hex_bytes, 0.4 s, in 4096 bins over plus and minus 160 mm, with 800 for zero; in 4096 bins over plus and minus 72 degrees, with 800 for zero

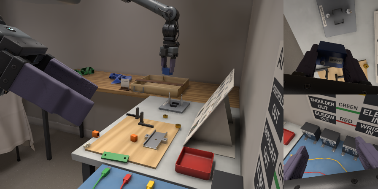R -72 85 266, 83 55 8, 15 -9 -98, 94. L 150 211 1225, 0 100 0, 67 0 -74, 49. Base. Camera 1263, 1 28 96, 100 -3 0

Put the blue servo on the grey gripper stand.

8008008008008008000009868828E07FE7FA9D495F800800800
